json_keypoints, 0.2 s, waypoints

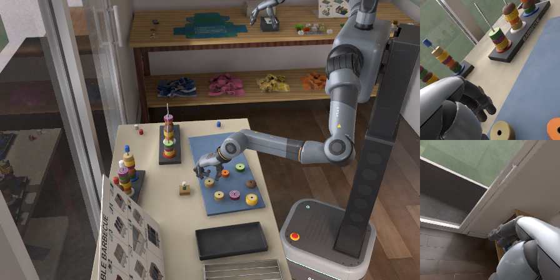R 542 -270 393, 0 0 -100, 100 0 0, 96, tips 17 -13 122, 29 106 123, 6 107 125, -18 107 121. L 441 501 59, 0 0 -100, -99 -13 0, 42, tips 16 -17 123, 26 -76 124, 6 -76 125, -13 -40 67. Base. Camera -119 1554 1121, 38 -71 -60, -89 -46 -1
{"right": {"points": [542.3, -270.5, 513.2, 484.2, -270.4, 393.2, 600.2, -270.4, 393.2], "thumb": [16.8, -12.7, 121.9], "index": [29.1, 106.0, 123.5], "middle": [5.6, 107.0, 124.6], "ring": [-18.0, 106.8, 121.1]}, "left": {"points": [440.7, 500.9, 179.2, 410.3, 497.0, 59.1, 471.9, 505.1, 59.3], "thumb": [16.4, -17.4, 123.3], "index": [26.2, -76.1, 124.4], "middle": [5.6, -75.9, 124.7], "ring": [-13.1, -40.2, 67.1]}, "base": [0.0, 0.0, 0.000]}

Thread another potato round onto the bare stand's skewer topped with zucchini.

{"right": {"points": [542.3, -270.3, 513.1, 484.3, -270.3, 393.1, 600.3, -270.3, 393.1]}, "left": {"points": [441.8, 501.5, 160.2, 410.9, 497.3, 40.3, 472.0, 505.4, 40.1], "thumb": [16.5, -19.3, 123.3], "index": [26.0, -75.5, 124.4], "middle": [5.6, -74.5, 124.7], "ring": [-13.1, -40.2, 67.4]}}
